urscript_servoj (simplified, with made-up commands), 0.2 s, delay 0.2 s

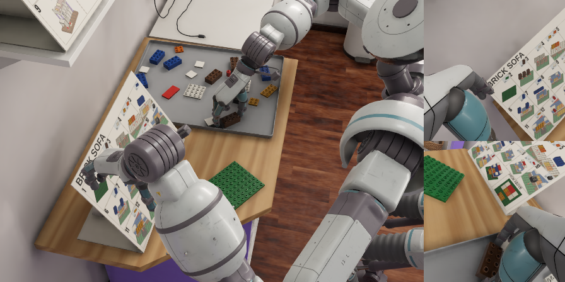R joints 117 42 -88 124 67 -57 27, 605 42 24, -1 1 -100, 50 86 0, 45, tips 22 13 154, 22 103 155, 9 54 90. L joints 53 76 27 108 79 -100 12, 578 605 303, 0 0 -100, -100 0 0, 119, tips 21 14 152, 30 -130 154, 6 -130 154. Torso joints 291. Base. Camera 107 1064 1183, 32 -58 -75, -87 -49 1
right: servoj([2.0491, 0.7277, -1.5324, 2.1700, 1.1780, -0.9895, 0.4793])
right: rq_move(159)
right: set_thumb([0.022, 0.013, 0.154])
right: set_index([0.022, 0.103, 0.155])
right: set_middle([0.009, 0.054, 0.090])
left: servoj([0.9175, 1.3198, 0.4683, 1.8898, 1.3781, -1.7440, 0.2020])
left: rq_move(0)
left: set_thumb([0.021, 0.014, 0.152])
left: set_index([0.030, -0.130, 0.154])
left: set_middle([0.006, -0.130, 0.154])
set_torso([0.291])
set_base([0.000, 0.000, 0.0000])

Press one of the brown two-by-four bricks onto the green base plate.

right: servoj([2.0475, 0.7301, -1.5324, 2.1716, 1.1755, -0.9888, 0.4788])
right: rq_move(186)
right: set_thumb([0.021, 0.022, 0.153])
right: set_index([0.022, 0.096, 0.154])
right: set_middle([0.009, 0.054, 0.084])
left: servoj([0.9176, 1.3204, 0.4669, 1.8896, 1.3783, -1.7430, 0.2023])
set_base([0.000, 0.000, 0.0001])
